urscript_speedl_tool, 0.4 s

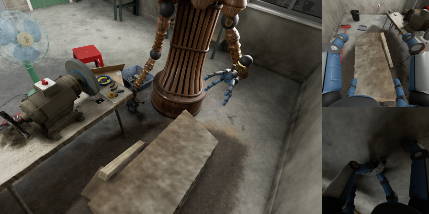R -139 1457 1326, -1 100 0, -77 -1 -63, 16, tips 0 -19 178, 116 0 177, 0 17 178, -116 0 177. L 430 716 870, -67 50 -56, -71 -66 25, 195, tips 0 110 179, 110 0 179, 0 -110 179, -110 0 179. Base. Camera 1474, 8 72 69, 99 -11 0

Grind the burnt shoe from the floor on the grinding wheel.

speedl(in_tool([0.000, 0.000, 0.000, 0.00, 0.00, 0.00]), a=5) # right
rq_move(226) # right
set_thumb([0.000, -0.016, 0.003]) # right
set_index([0.006, 0.000, -0.003]) # right
set_middle([0.000, 0.021, 0.004]) # right
set_ring([-0.006, 0.000, -0.003]) # right
speedl(in_tool([0.000, 0.000, 0.000, 0.00, 0.00, 0.00]), a=5) # left
rq_move(0) # left
set_thumb([0.000, 0.000, 0.000]) # left
set_index([0.000, 0.000, 0.000]) # left
set_middle([0.000, 0.000, 0.000]) # left
set_ring([0.000, 0.000, 0.000]) # left
set_base([0.000, 0.000, 0.000])
